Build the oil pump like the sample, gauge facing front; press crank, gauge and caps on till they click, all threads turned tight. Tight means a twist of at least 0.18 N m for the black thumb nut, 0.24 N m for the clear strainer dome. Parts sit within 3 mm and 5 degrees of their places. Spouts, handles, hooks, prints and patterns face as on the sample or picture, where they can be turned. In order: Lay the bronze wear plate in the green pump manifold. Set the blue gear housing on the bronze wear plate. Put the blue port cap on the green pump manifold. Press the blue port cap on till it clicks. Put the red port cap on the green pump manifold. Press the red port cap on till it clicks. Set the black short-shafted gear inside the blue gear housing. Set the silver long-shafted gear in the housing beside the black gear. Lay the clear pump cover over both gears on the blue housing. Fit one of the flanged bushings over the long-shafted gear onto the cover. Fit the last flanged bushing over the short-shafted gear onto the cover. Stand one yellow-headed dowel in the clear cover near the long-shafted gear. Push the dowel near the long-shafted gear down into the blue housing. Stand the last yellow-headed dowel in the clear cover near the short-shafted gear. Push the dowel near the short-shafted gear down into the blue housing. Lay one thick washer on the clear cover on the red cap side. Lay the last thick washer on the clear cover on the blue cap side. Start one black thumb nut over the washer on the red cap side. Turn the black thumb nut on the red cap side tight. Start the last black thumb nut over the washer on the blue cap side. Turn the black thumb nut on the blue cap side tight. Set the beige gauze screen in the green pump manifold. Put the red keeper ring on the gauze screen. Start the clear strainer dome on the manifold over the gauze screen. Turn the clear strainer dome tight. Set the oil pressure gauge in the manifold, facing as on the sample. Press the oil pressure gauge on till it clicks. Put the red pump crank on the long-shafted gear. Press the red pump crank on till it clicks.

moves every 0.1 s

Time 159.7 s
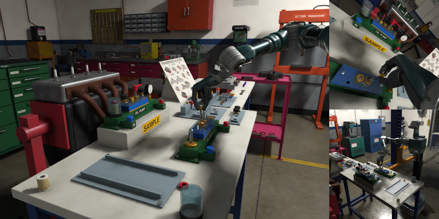C516 R537564483499600503417497556007t515535625i524557625m506557625r490542559l478541553e632496501

R501498499t500497500i500504500m500504500
R500494499t500496500i500504500m500504500
R500489499t500498500i500504500r500500502l500500502
R501490500499500500500r500498503
R501492501498500499500r500498504l501498503
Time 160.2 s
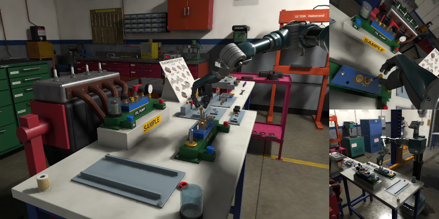C516 R538561483499600503417497556016t515531625i524562625m506562625r490541560l478541555e633495501

R500495502498500499500r500498503l501498503
R500497501r500500502
R501499500499500500500r500500502l500500502
Rl500500502
Rr500500502
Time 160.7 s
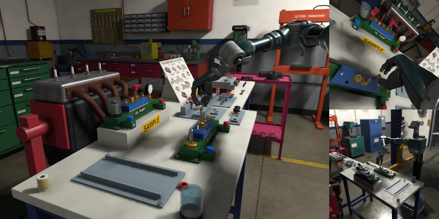C516 R538560484500600500417500556016t515531625i524563625m506562625r490539564l479539558e634495501

hold
Rt500504500i500498500m500497500r500501501
Rt500506500i500495500m500495500
hold
Rt500505500i500495500m500495500
Rt500505500i500495500m500495500
